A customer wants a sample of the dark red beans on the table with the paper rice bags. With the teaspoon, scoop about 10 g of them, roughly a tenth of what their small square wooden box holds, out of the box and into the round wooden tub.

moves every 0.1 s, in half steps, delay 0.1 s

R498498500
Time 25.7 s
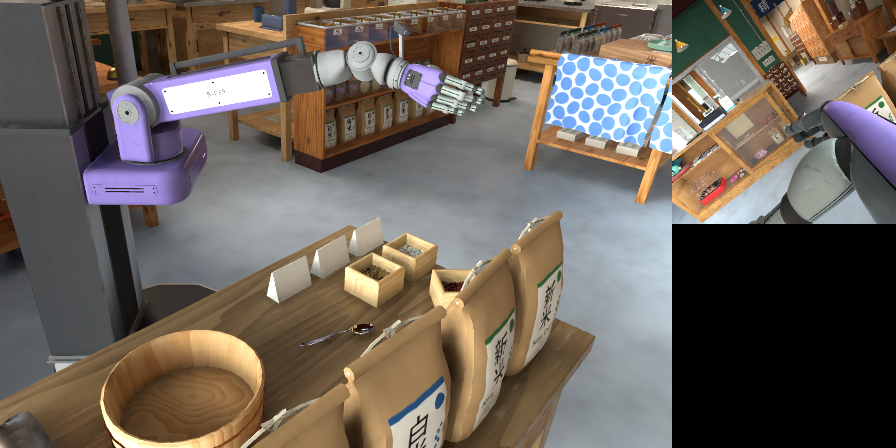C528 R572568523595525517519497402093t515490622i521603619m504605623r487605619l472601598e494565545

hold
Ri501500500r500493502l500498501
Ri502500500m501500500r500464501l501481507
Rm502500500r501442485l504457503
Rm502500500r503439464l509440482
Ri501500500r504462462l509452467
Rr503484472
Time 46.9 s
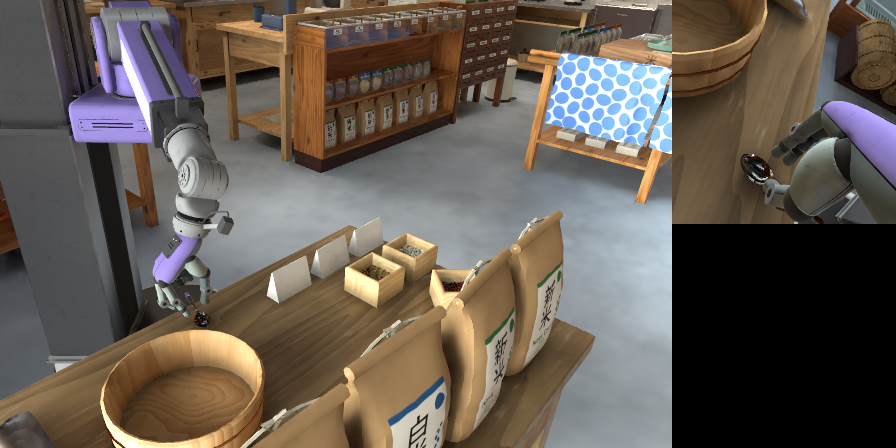C528 R442649440530595510422531446023t515528622i524566623m506566623r491531578l482532570e438585475

R471504512520496467500
R471504512520496467500
R471504514520496467500
R471504514520496465500
R471506512520496465500
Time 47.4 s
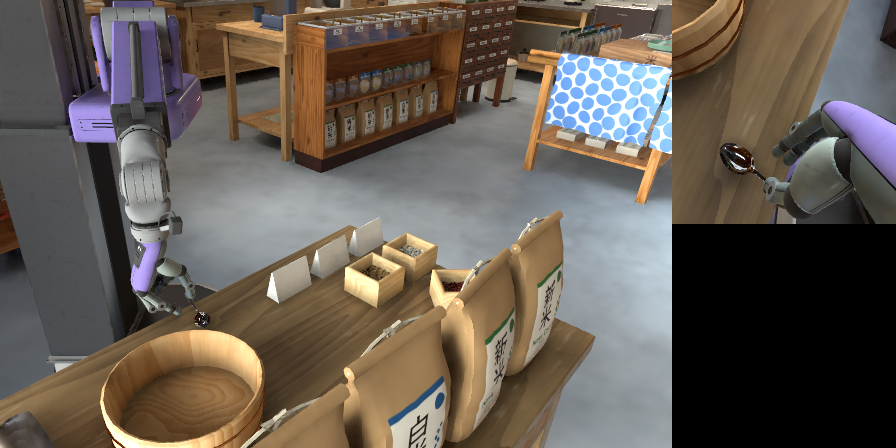C528 R436649443555579526437560451022t516529622i524566623m506566622r491531578l482532570e419585470

R471506512520496465500
R473508514520496467500
R475510513522494465500
R479514511522494465500
R480516509520494465500
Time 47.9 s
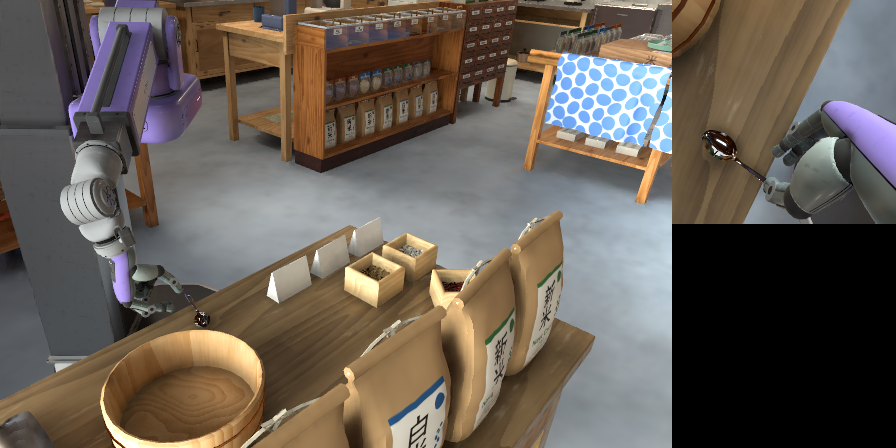C528 R430650447574554540460583462022t515529622i524566623m506566622r491531578l482532570e402590465

R482520509520494467500
R484522507520494467500
R486524507520494465500
R486522509520494465500
R486520509518496467500
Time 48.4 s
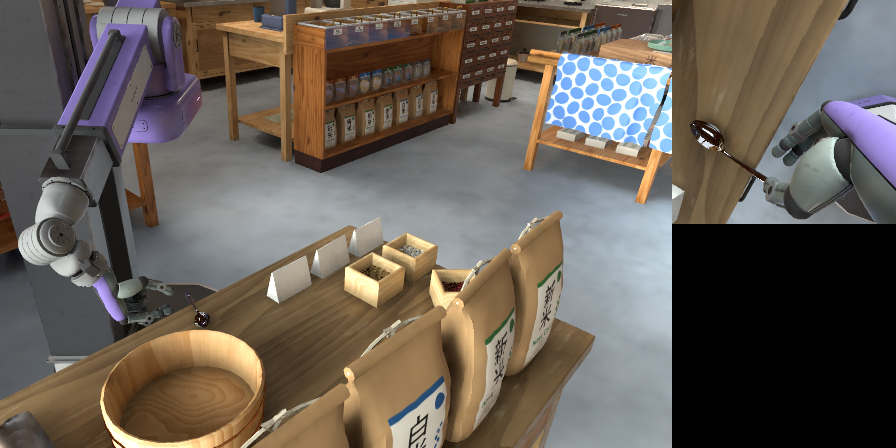C528 R427654449583526550485596474022t515529622i524566623m506566622r491531578l482532570e388604457

R488520507516496471500
R492516504513496479500
R496510504509496487500
R498504502504498494500
hold
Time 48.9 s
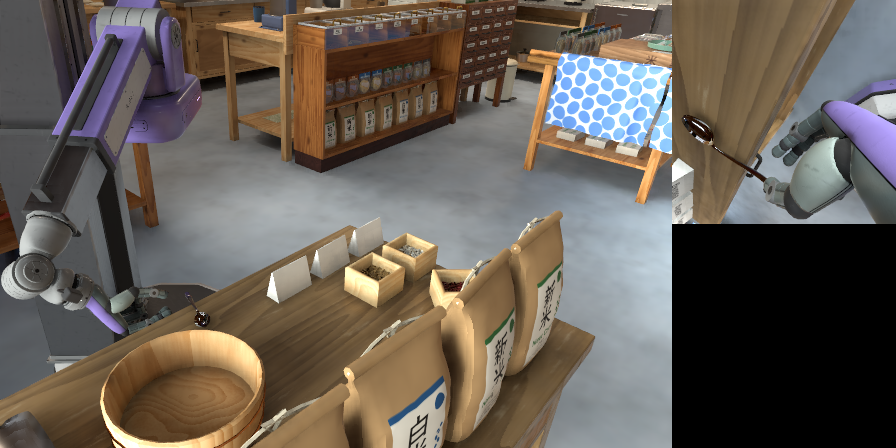C528 R424658451584501554507599487022t515529622i524566623m506566622r491531578l482532570e381617452

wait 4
R502500502
hold
hold
hold
R504500504t500503500i500497500m500498500
R508502508502502500500t500503499i500499500m500499500
R515502513502506500500t500508497i500496499m500497499r500499497l501500498
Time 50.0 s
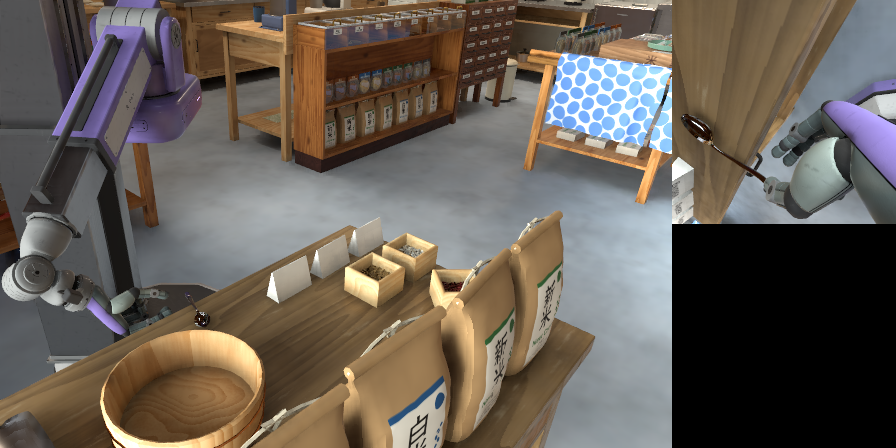C528 R425658451584501554508599487021t516530622i524566623m506566622r491531578l482532570e380618452

R521504517500508500500t499501500i500498500m500499500r500500499l500501501
R523504521500508500500t500501500l500501501
R525504521500506500500t500504499i500497499m500498499r500500498l501500499
R525502519t500499501i501500500m500500501r500500501l500500501
R525500517500502500500t500499500i500499500m500500501r500500501
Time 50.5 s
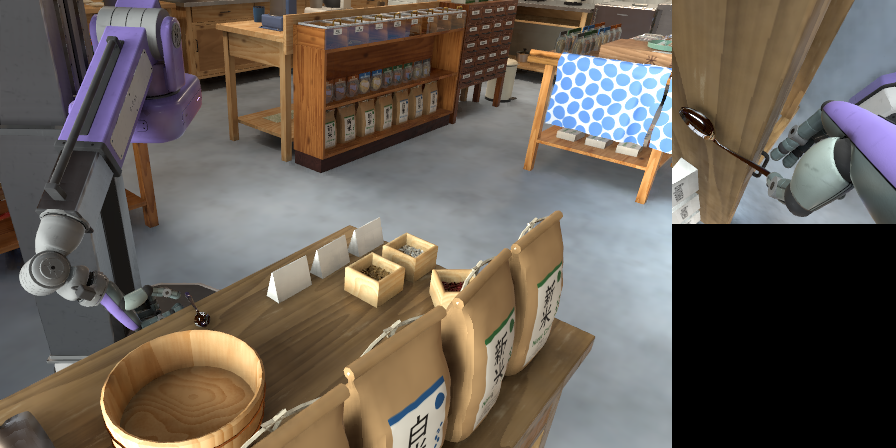C528 R429659454587500550508599487013t515535621i524562623m506563622r491531577l482532570e383619457

R521500513t500503499i499498500m500498500r500499498l501500500
R515500509t500499500i500502500m499500500r500500499l501500501
R508500504t500498501i500502500m500499500
Rm500501500r500500501
Rt500498501
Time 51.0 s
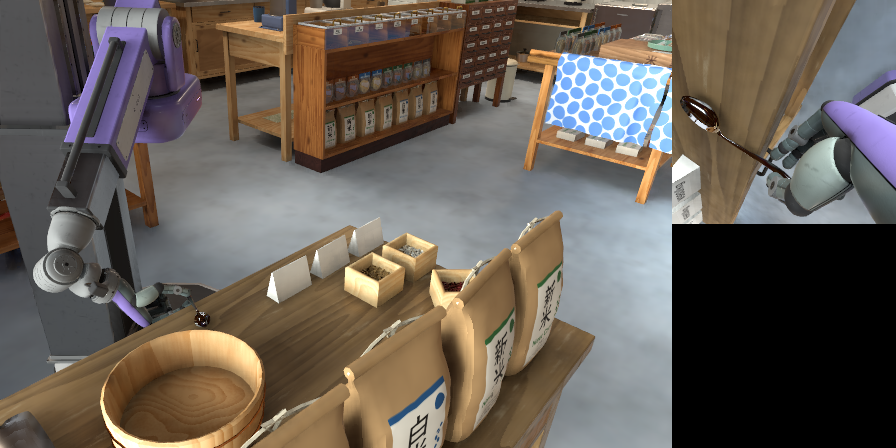C528 R434659457587500549508599487014t515534621i524562623m506562623r491531578l482532570e387619460

hold
R500498502
Rr500500499
Rt500502500m500499500
Rt500505500i500497500m500496500
Rt500505500
Rt500504500m500496501
Rt500504500i500497499m500496500
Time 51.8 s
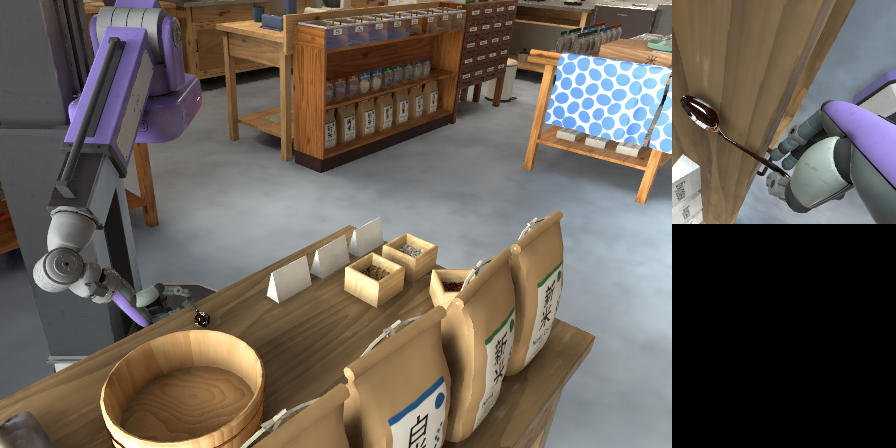C528 R434659457587500549508599487009t515536622i524561623m506560622r491531579l482532570e387619461

Rt500504500i500496499m500495500
Rt500504500i500498500m500495500
Rt500502500i500501500m500495500
Rt500499500m500500499
Ri500498499m500501499
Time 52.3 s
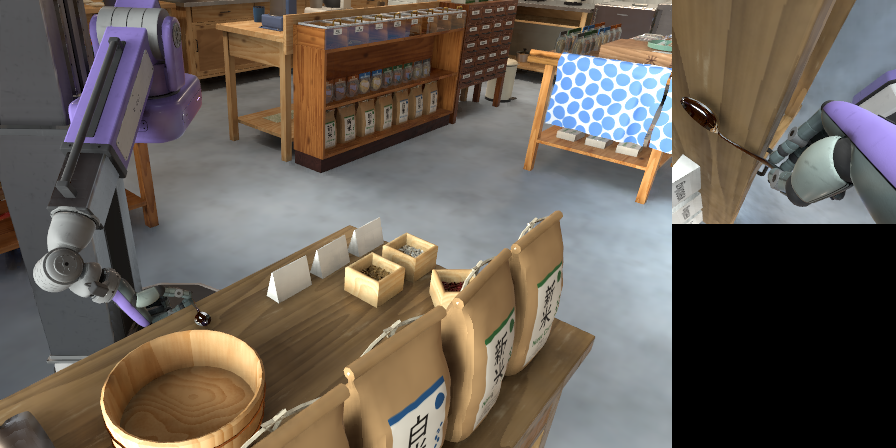C528 R434659457587500549508599487001t515540623i524558622m506555624r491531579l482532570e387619461

Ri500496499
Ri500497499
Ri500503501
Ri500502500
Ri500503501
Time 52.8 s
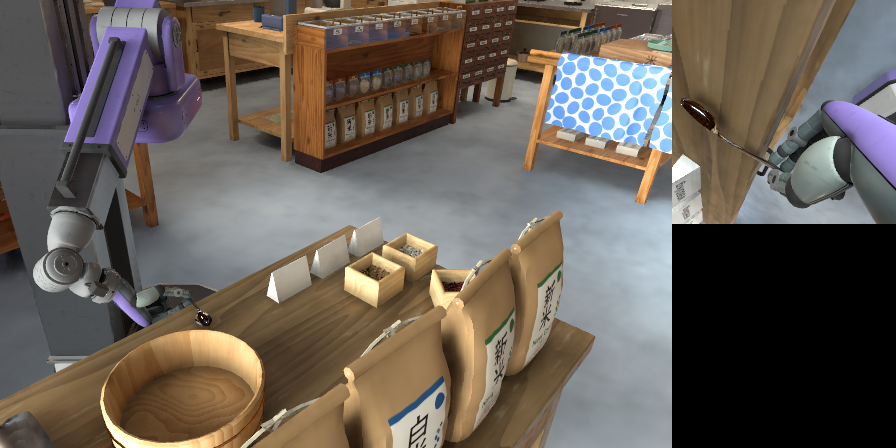C528 R434659457587500549508599487002t515539622i524556621m506556623r491531579l482532570e387619461

hold
hold
Ri500499500
Ri500496499
Ri500496499
Ri500496499
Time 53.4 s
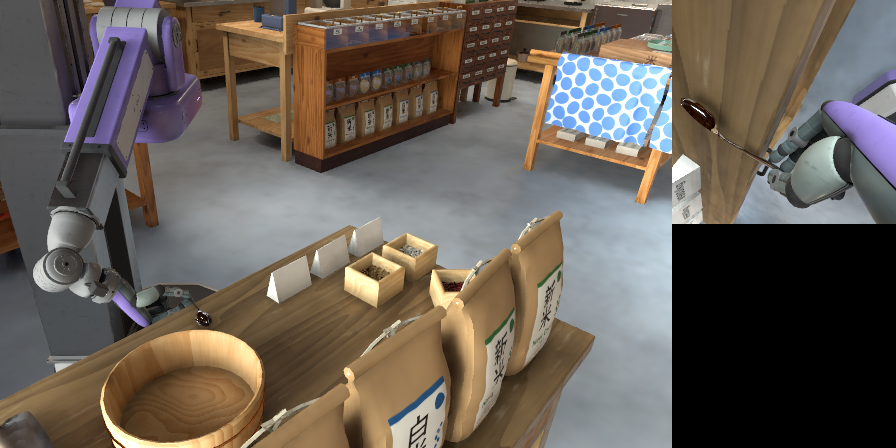C528 R434659457587500549508599487003t515539622i524557622m506556623r491531579l482532570e387619461

Ri500496499
Rt500505498i500499500m500498499
Rt501513495i499496499m499494498r500499496l501500498
Rt502520491i498493498m499491496l502499496
Ri498492497m499491496r500499496
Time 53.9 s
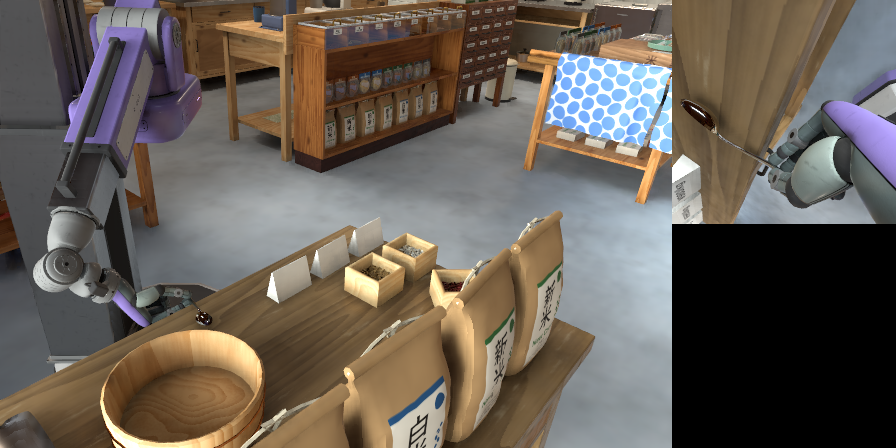C528 R434659457587500549508599487000t515541622i524554621m506555622r491531578l482532570e387619461

Rt503519492i498492497r500499496l502499496
Rt503518492m499491496r500499496l501499496
Rr500499496l501499496
Rr500499496l501499496
Rr500499496l501500497
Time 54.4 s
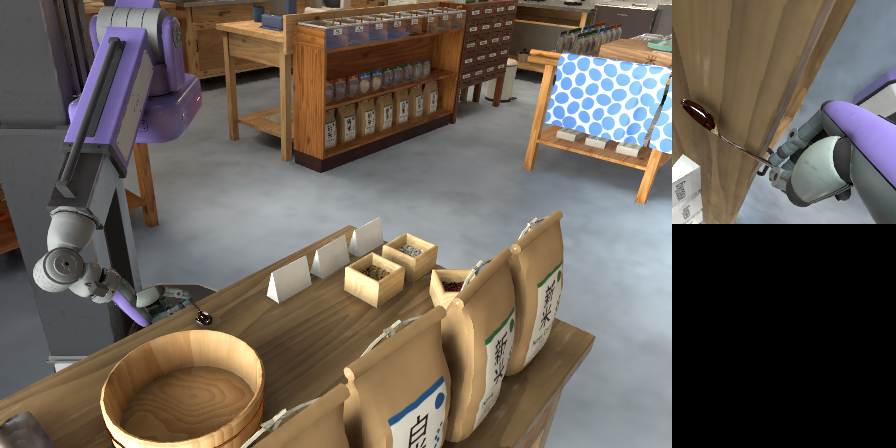C528 R434659457587500549508599487000t515542622i524553621m505554622r492530573l483530564e387619461

Rr500499496
R500492500r500499496l500501499
R500480500
R504458498i498491497m501491495r500500496l500501499
R508430496
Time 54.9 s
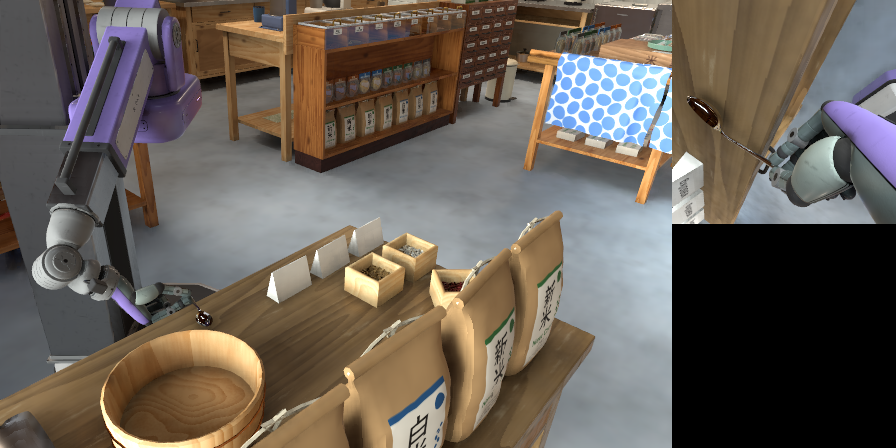C528 R434657457587500549507599487000t515542622i524554621m505553622r492528568l483530559e387617461

R516414493496496500500t502518492r500500497l500501498
R524408491488488501500
R532420490480480501500
R536430490474474499500m498492496r500501498
R536442494472472500500
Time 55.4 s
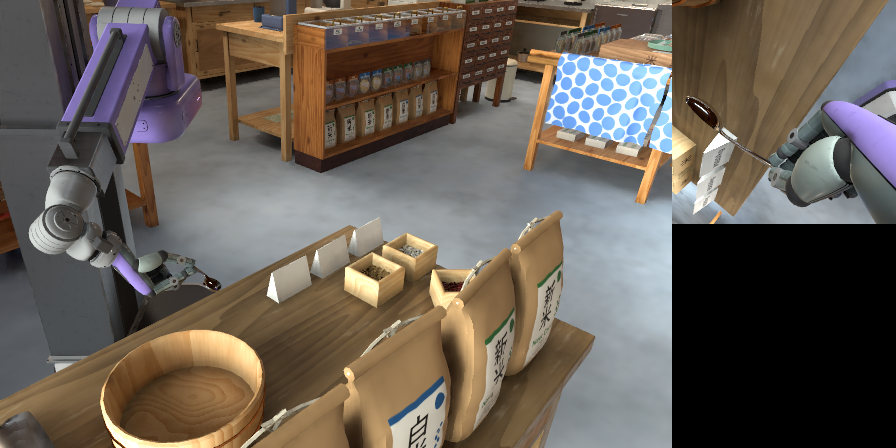C528 R438638455582506556507597479000t515541622i524553621m507553622r492528565l483531556e391600459

R534446494472470500500
R534446496472470502500
R536446494470470500500
R536450496470470500500
R536452494472470500500
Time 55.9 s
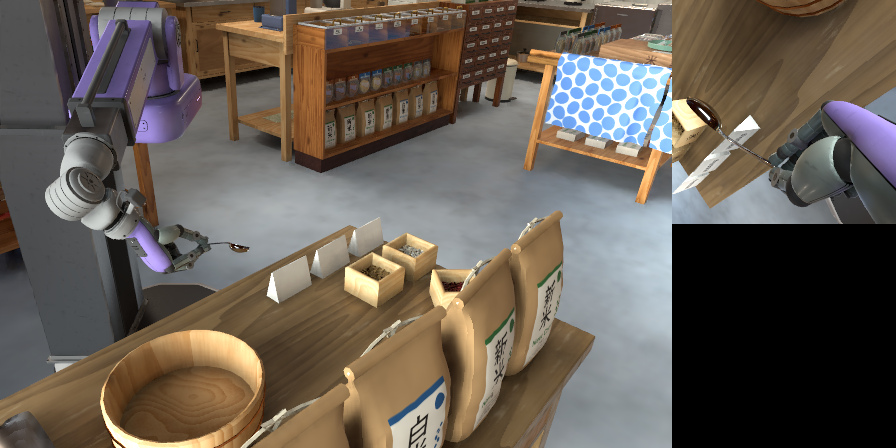C528 R446625454566523572515590458000t515541622i524553621m506553622r492529564l483531556e402584456

R534458494472470502500
R536468494472470500500
R536480496474470499500
R536488494474470499500
R536492494474468499500
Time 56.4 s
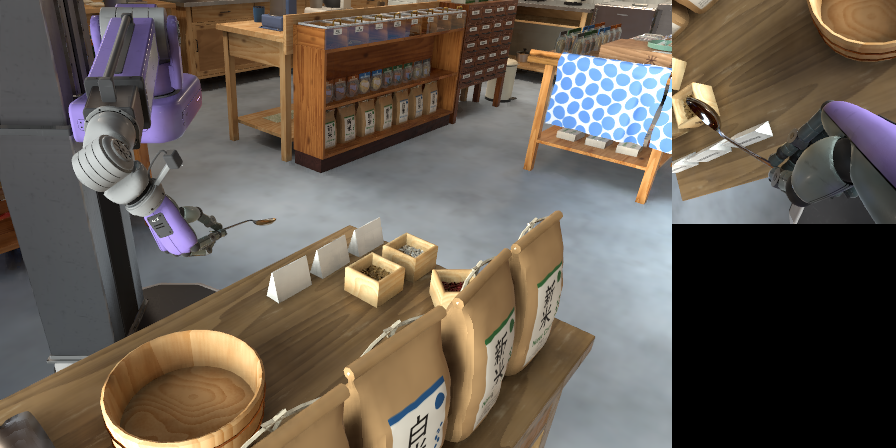C528 R454618453545541579527578444000t515541622i524553621m506553622r492529564l483531556e414573454

R536494494474468499500
R536496494474468499500
R536498496476468499500
R536496496476468499500
R536496496474468499500
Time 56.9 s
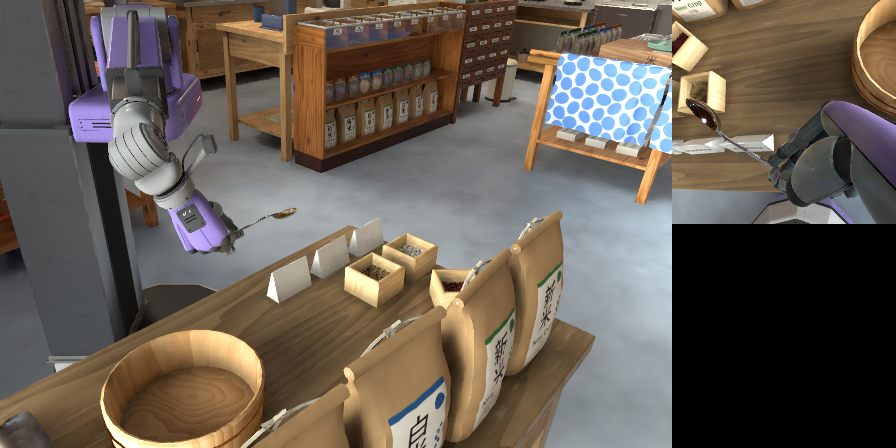C528 R462618451523558578544565438000t515541622i524553621m506553622r492529564l483531556e425569453

R536496496474466499500
R538496496476466499500
R540496494476466499500
R542496494476468499500
R540496494476466499500
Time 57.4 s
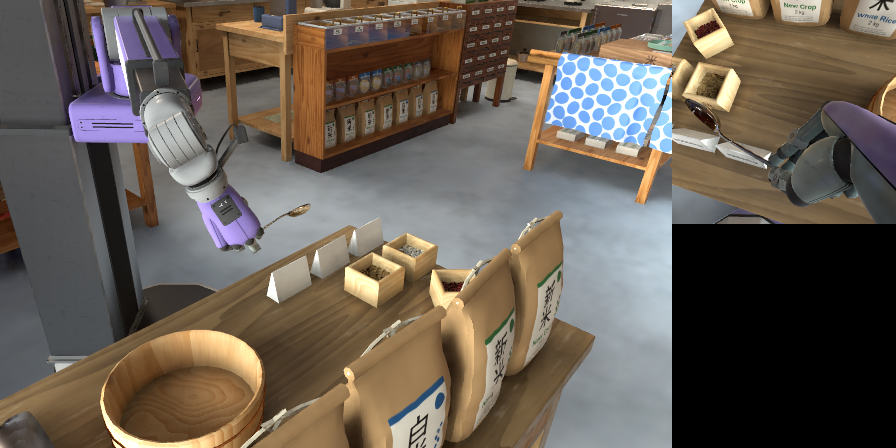C528 R470617449502574568561552441000t515541622i524553621m506553622r492529564l483531556e438565453

R542496496476466499500
R540498496476466499500
R542498496476466499500
R542496494476466499500
R542496494476466499500
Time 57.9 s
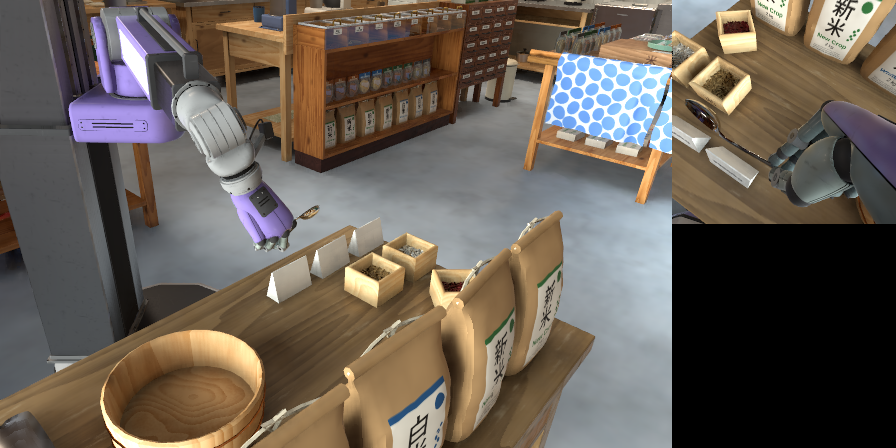C528 R479617447485586550577541452000t515541622i524553621m506553622r492529564l483531556e450562455

R542496496478466499500
R542498498478466501500
R546498497476464501500
R548498499476466501500
R548498499478466499500
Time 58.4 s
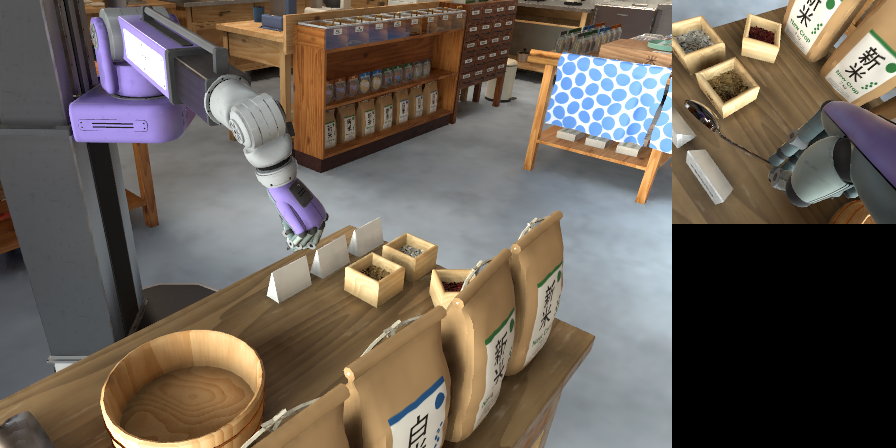C528 R489617445474592528588535467000t515541622i524553621m506553622r492529564l483531556e462560458

R550498501478466501500
R550498501478464501500
R552498501478464501500t501518492
R552498501478464499500
R550498499478466501500
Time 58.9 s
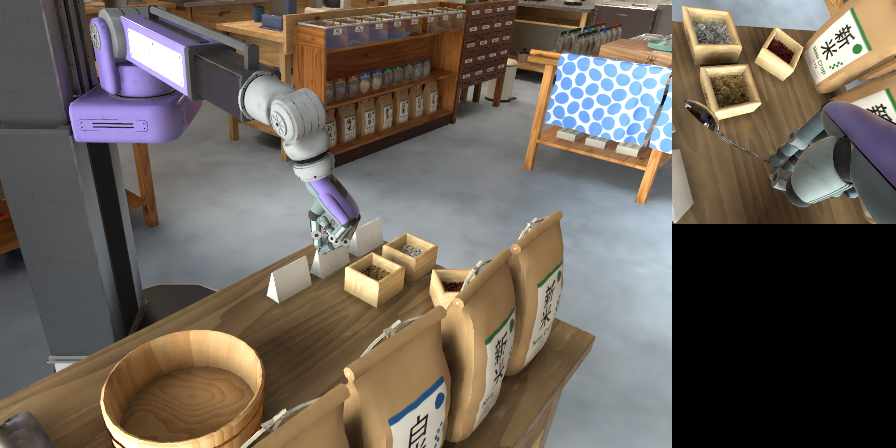C528 R502617444468595499594532491000t515541622i524553621m506553622r492529564l483531556e474559462

R550500501476466501500
R552500501476464501500
R552500505478464501500
R554498507478466501500
R557500511476466501500
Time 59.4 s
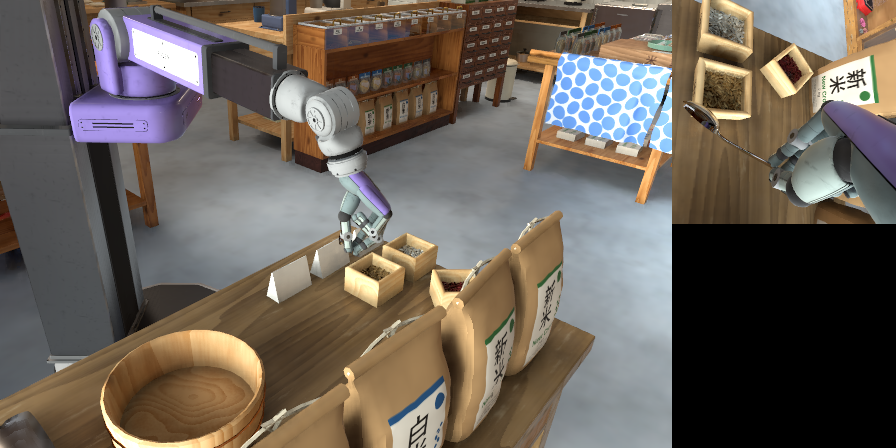C528 R514617443471592474594533511000t515541622i524553621m506553622r492529564l483531556e485560467

R559500515476466501500
R559500515476466501500
R561500517478464501500
R559500515478464501500
R561500515476464501500
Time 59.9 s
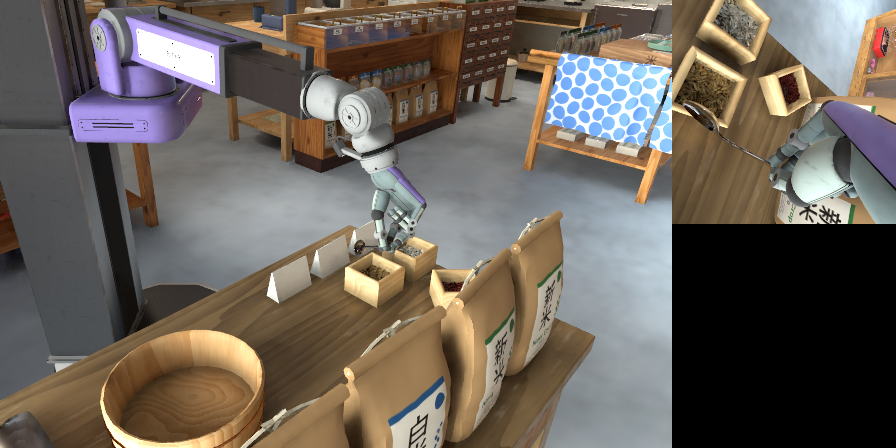C528 R530617446482583448586539532000t515541622i524553621m506553622r492529564l483531556e496561475

R561500517476466503500
R559500517476466503500
R559500519476466501500
R559500521476466501500
R562500527476466501500
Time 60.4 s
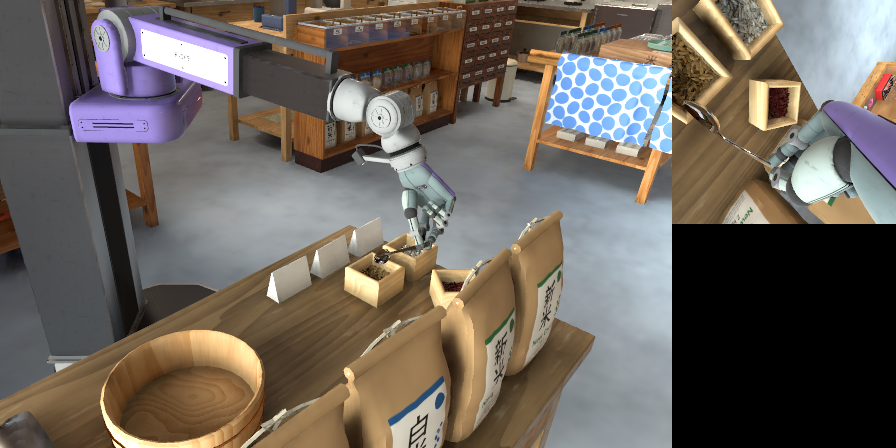C528 R545617449498570429573549546000t515541622i524553621m506553622r492529564l483531556e507564483

R562500531476466501500
R562500537474466501500
R562500539474468503500
R562500541474468503500
R562498539474468501500
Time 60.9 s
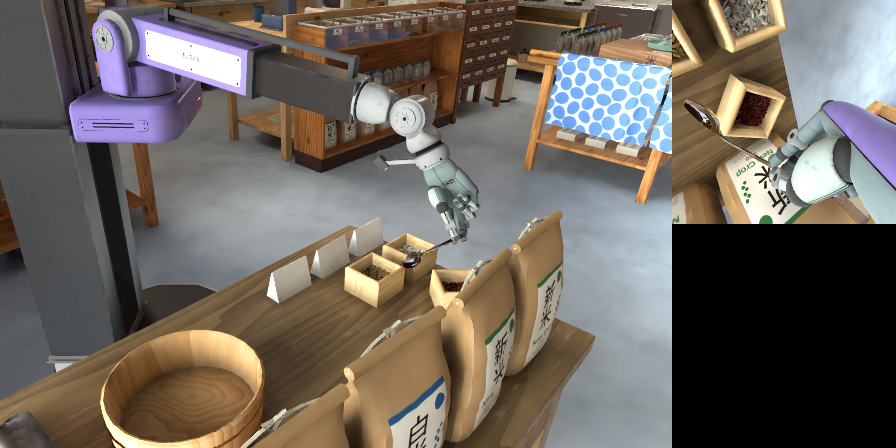C528 R560617456516555418560561553000t515541622i524553621m506553622r492529564l483531556e517568493

R564498539474466501500
R564498539474466501500
R560500537476468501500
R556500535476470501500
R548500529480474501500
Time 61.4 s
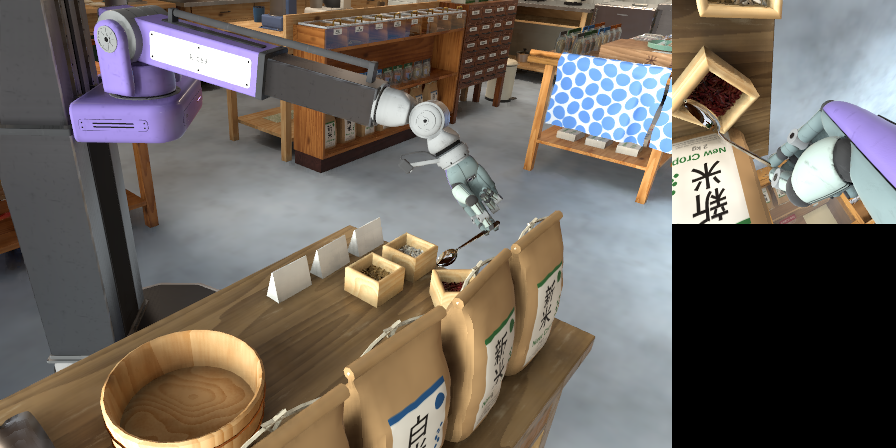C528 R578617465540536416542574552000t515541622i524553621m506553622r492529564l483531556e526572503

R533498520486482501500
R517498511492490500500
hold
R500498500500498500500
R498496500
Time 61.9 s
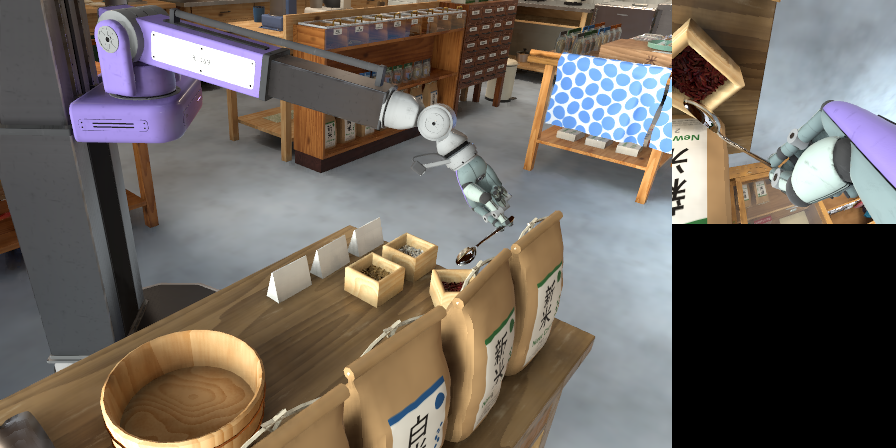C528 R585617469549529418536579549000t515541622i524553621m506553622r492529564l483531556e530574507

hold
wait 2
R496498498
R496496498
R496496498
hold
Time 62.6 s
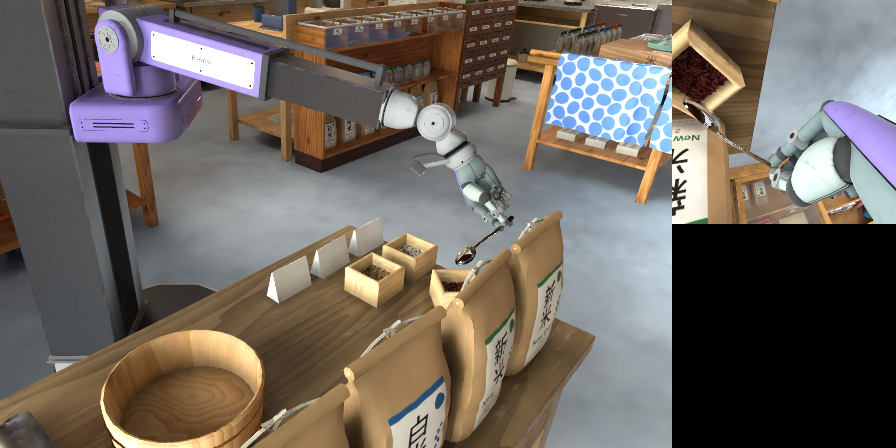C528 R584617469549530418536579550000t515541622i524553621m506553622r492529564l483531556e530574506

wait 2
R498498498500502498500
R496496496500506492500
R494496494499510484500
R492494492501514478500
R489494489501518474500
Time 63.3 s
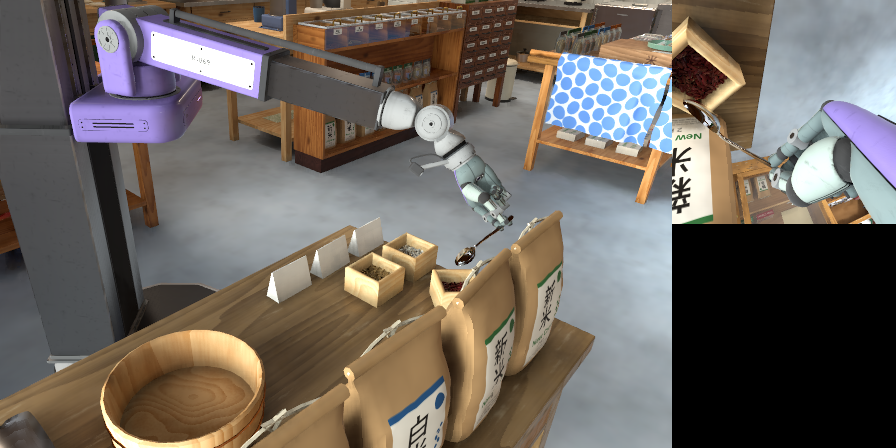C528 R584616468548527416541577548000t515541622i524553621m506553622r492529564l483531556e528575507

R489492487500522470500
R489492487500522468500
R489490489500522468500
R489492489500522468500
R489492489500522468500t502518492i497491497
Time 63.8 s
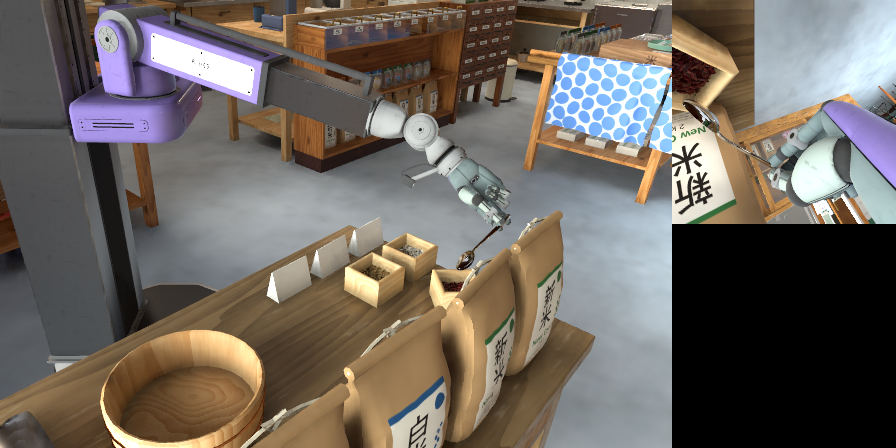C528 R582614465539518410564565541000t515541622i524553621m506553622r492529564l483531556e524580509

R491494486500522468500
R489498487500520468500
R491514490501514474500
R492530494501510480500
R494540496501506488500
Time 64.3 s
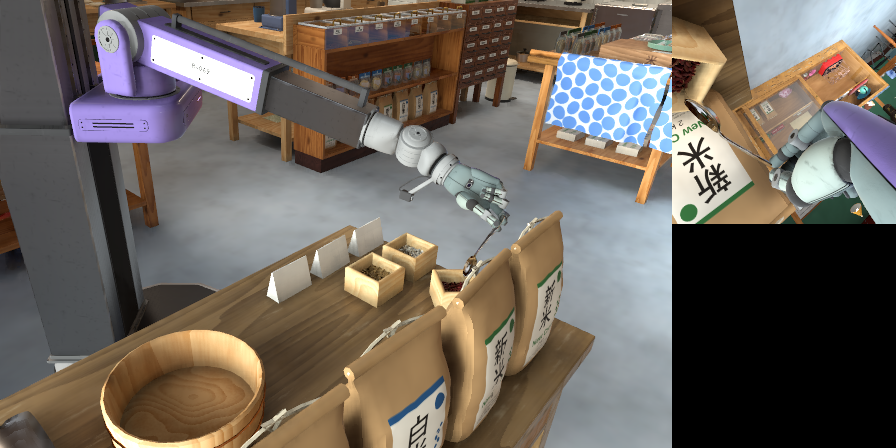C528 R579614462526510404586544528000t514541622i522553621m506553622r492529564l483531556e521587511

R492542498502502492500
R492538498500500494500
R492534498
R494528498498500502500
R496528500499500510500
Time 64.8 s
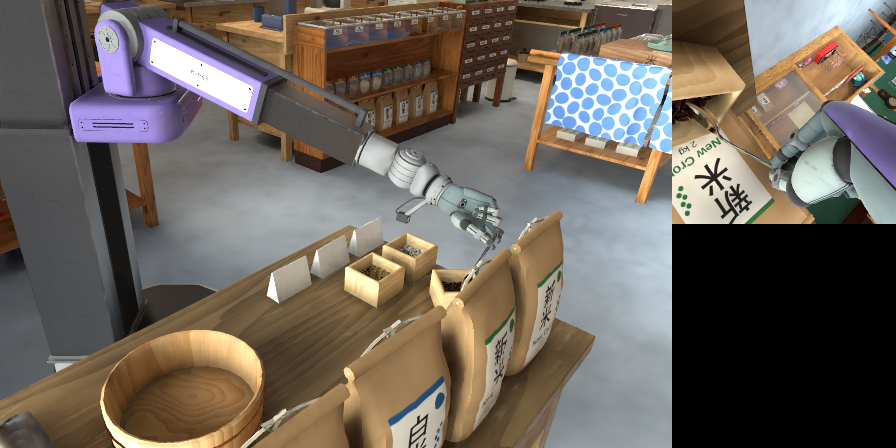C528 R578624461524509403589537526000t514541622i522552620m506553622r492529564l483531556e520598511

R500524500497500518500
R504522502495500524500
R506520502492500531500
R508522502492500534500
R510522503492500536500
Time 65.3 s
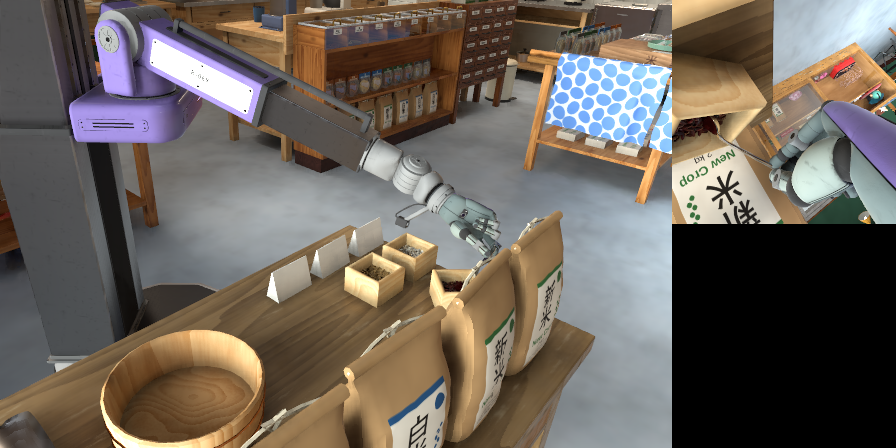C528 R578630461523509403584549525000t514541622i522552620m506553622r492529564l483531556e523600511

R510522503492500536500
R508520504490500539500
R508520504490500539500
R508516506490498537500
R508514508490494535500
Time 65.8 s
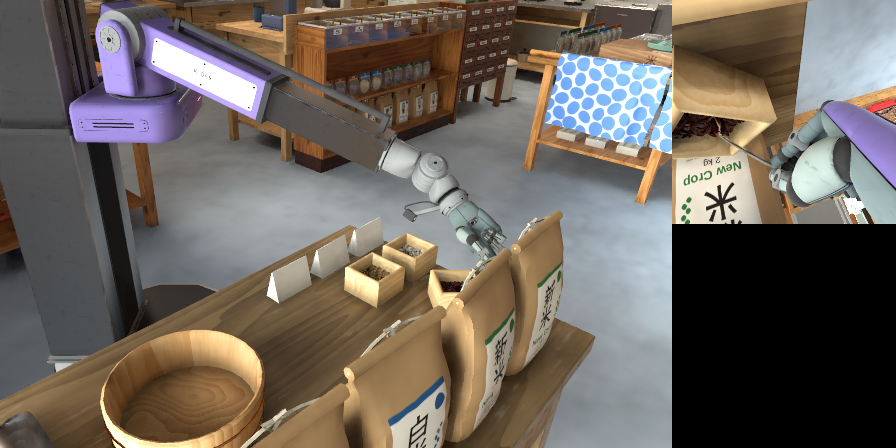C528 R580635462521507403564574520000t514541622i522552620m506553622r492529564l483531556e533601513

R507506510490490531500
R507500512491488527500
R507494514491488525500
R509492514491486525500
R509492518491484525500
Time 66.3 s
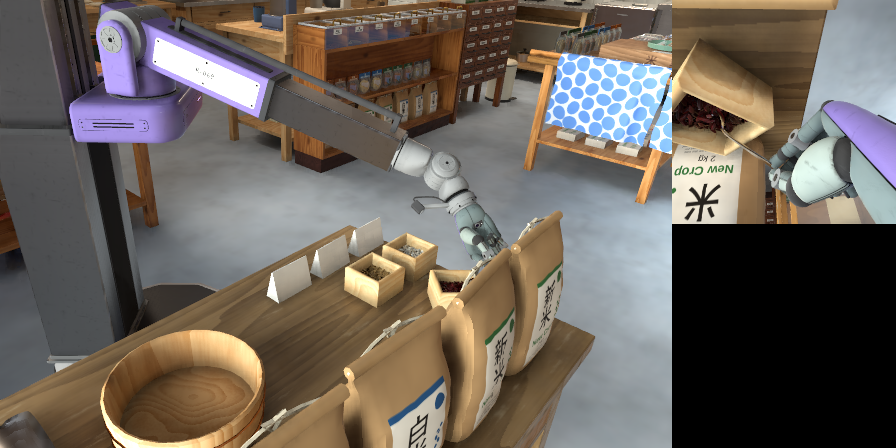C528 R583638464527505404539591516000t514541622i522553621m506552622r492529564l483531556e539601516

R509490520489482525500
R505490520487482525500
R503486518487482523500
R501484518487484523500
R501482520487482523500
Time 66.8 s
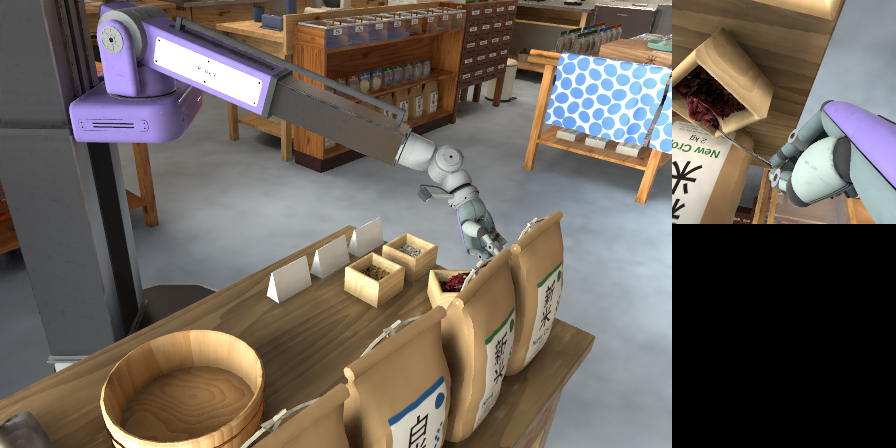C528 R585636469540503408517598511000t514541622i522553620m506552622r492529564l483531556e541599520

R497480520485482525500i499492497
R493478518483482525500
R489478517479482525500
R489478515479482525500
R487478511479484525500
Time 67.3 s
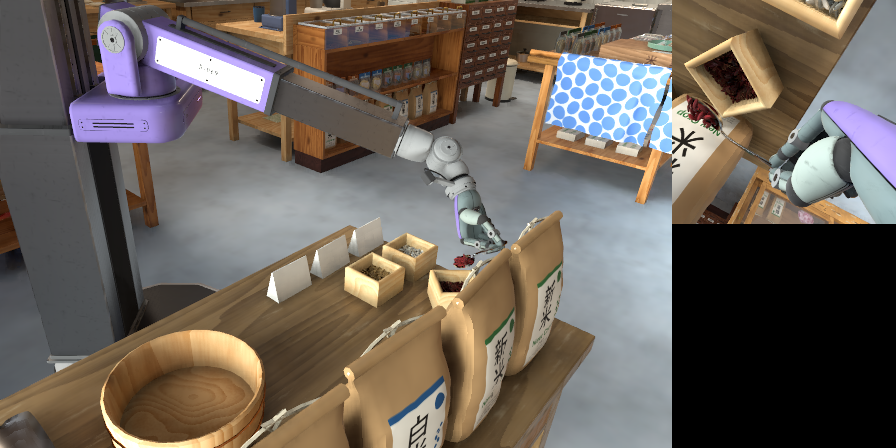C528 R585631474553501415496600499000t514541622i522553620m506552622r492529564l483531556e539596525

R488480509481488523500
R490486507485492517500
R494490504489496511500
R496494502494498504500
R498496500
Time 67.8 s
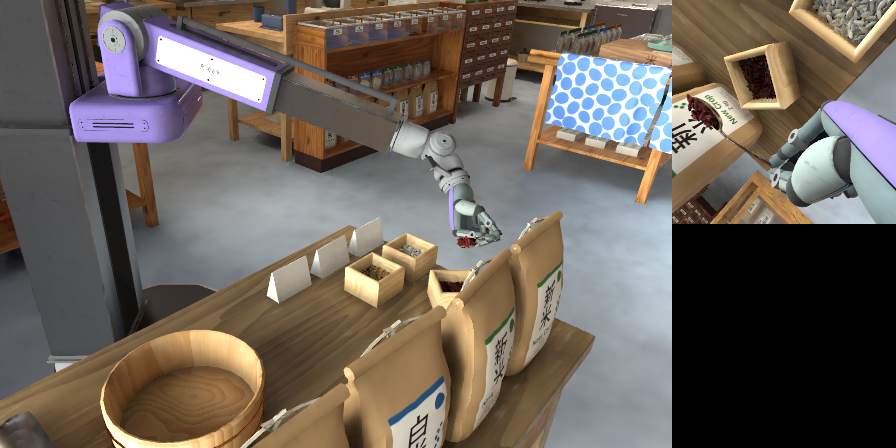C528 R583628476561500421480597484000t514541622i522553620m506552622r492529564l483531556e538595528

hold
hold
hold
hold
R496496498502502498500
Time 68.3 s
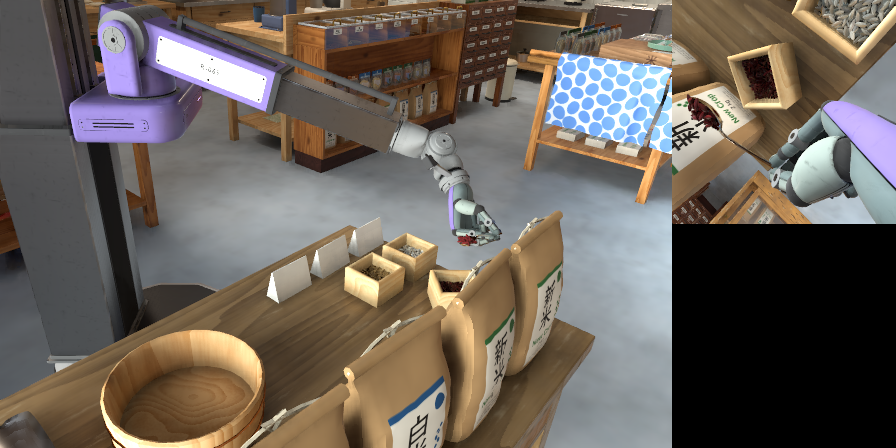C528 R583627476561499421479596483000t514541622i522553620m506552622r492529564l483531556e537595528

R492494494504504496500
R487488489507510490500
R481484483509514483500
R477480479513520479500
R471476476517524475500t501518492i499493497
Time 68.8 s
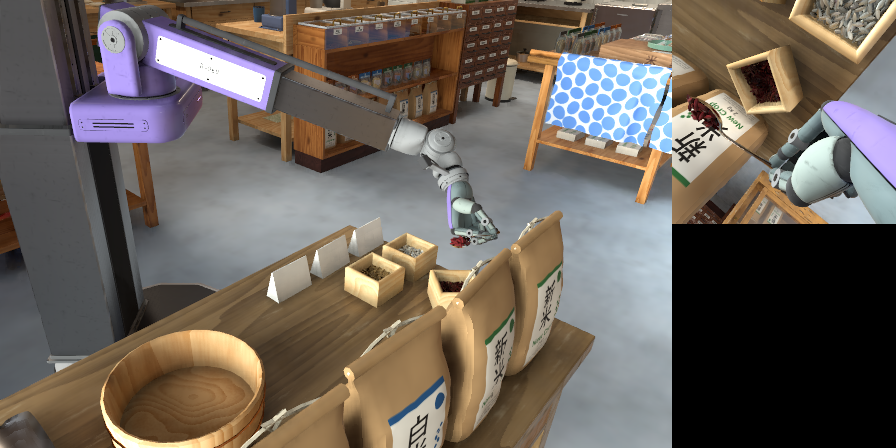C528 R580625474556498417486598489000t514541622i522553620m506552622r492529564l483531556e536593527

R471474474519526473500
R468474472519526473500
R468474472519524473500
R469474474519524473500
R468474472518526471500
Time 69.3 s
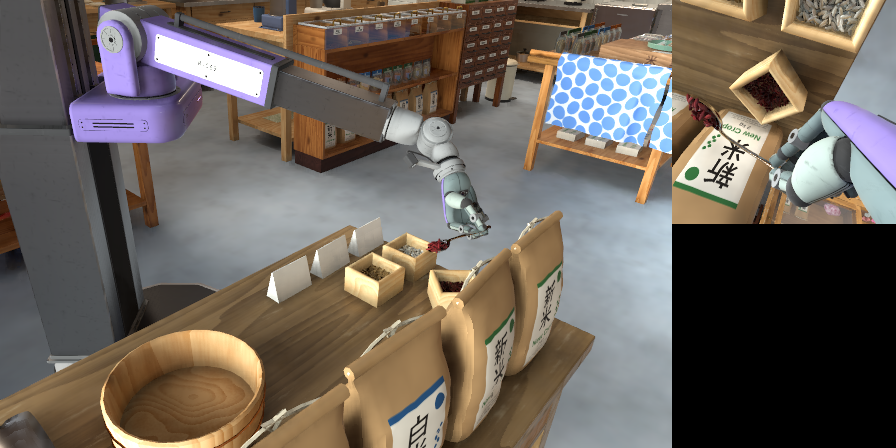C528 R573620467537502407508600505000t514541622i522553621m506552622r492529564l483531556e533586521

R470474472517526473500
R470474472517526473500
R468474472517526473500
R468476472518526471500
R471476474519526473500
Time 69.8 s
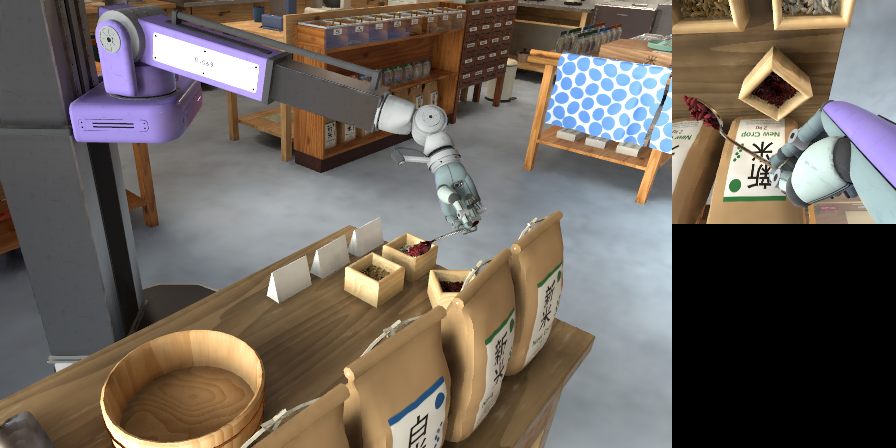C528 R565614460517510402533593515000t514541622i522553621m506552622r492529564l483531556e528578514

R473480475519526473500
R473484477517526473500
R473488479517526473500
R473490481517528473500
R475492483517528473500
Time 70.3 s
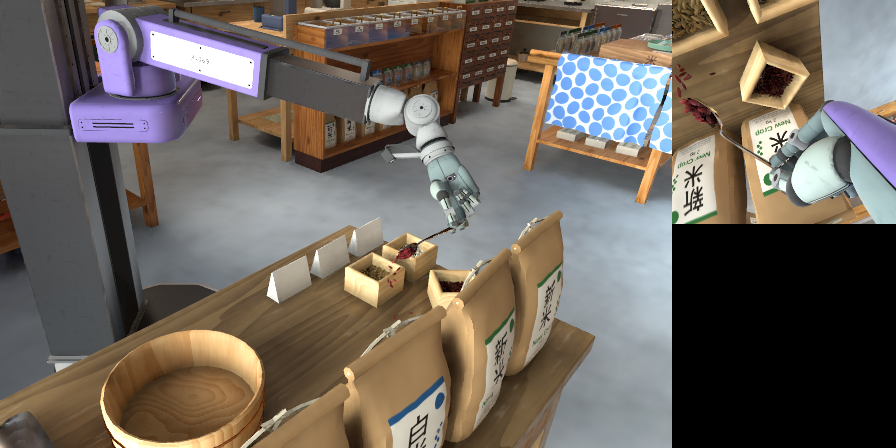C528 R558611455501522402555582519000t514541622i522553621m506552622r492529564l483531556e523572508

R475494483517528473500
R475496483515528475500
R475496483515528475500
R475496483517526473500
R475494483517526473500
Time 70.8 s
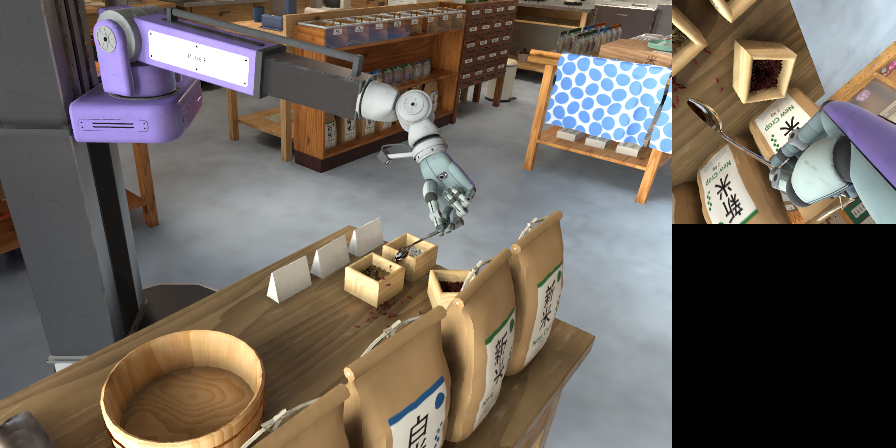C528 R551611451483538409577563512000t514541622i522553621m506553622r492529564l483531556e519569502

R475494483517526473500
R475494483517528473500
R473494481517528473500
R475494481517528475500
R477496485517528475500
